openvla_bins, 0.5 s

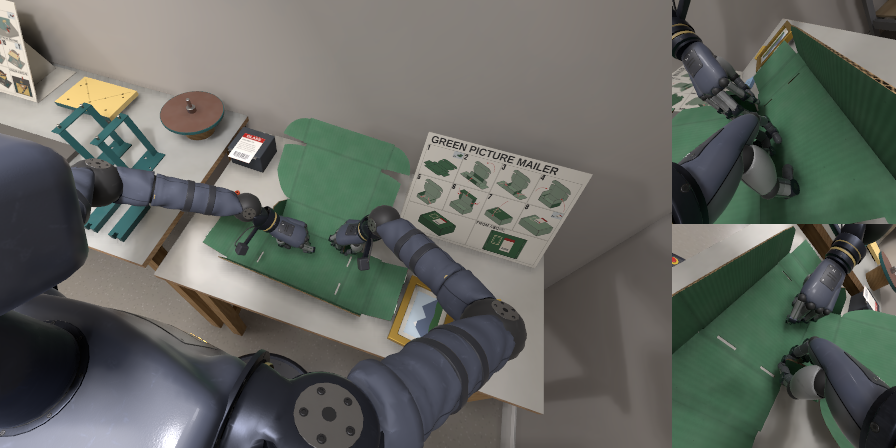R 51 80 933, 22 49 84, -90 -22 37, 14, tips 19 60 114, 21 72 128, 7 105 125, -12 104 124, -28 104 102. L -114 76 985, 8 42 91, -96 -22 18, 22, tips 17 -21 106, 17 -73 108, 6 -44 74, -10 -40 66, -21 -39 60. Base. Camera 885, 4 -52 -85

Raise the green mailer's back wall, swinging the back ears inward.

128 121 120 126 127 129 109 125 102 135 128 130 126 126 120 128 128 122 127 128 122 131 128 128 128 128 128 128 81 128 128 127 128 128 128 128 128 128 128 128 128 128 128 128 128 128 128
